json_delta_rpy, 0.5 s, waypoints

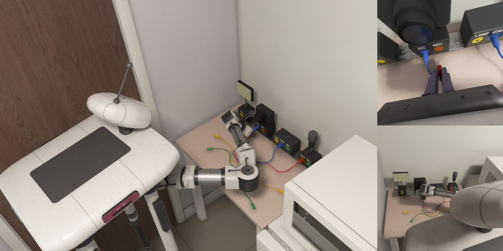R 803 -13 51, 56 -10 -82, -14 -99 2, 10. Base. Camera -215 -918 1378, 43 61 -67, 73 -67 -14

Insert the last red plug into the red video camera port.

{"arm": {"position": {"x": 26.7, "y": -12.3, "z": 0.5}, "grip": 0.00}, "base": {"forward": 0.2, "left": 0.0, "turn_left": 0.0}}
